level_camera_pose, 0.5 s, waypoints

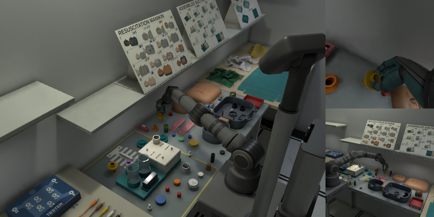R -14 956 1417, 0 100 1, -50 -1 87, 19, tips 13 22 104, 21 54 105, 6 54 105. Base. Camera 1018, 0 55 84, 100 0 0
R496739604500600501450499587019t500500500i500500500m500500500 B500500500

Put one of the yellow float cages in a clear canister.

R510724580500600500431500572005t501513496i499492498m500493498
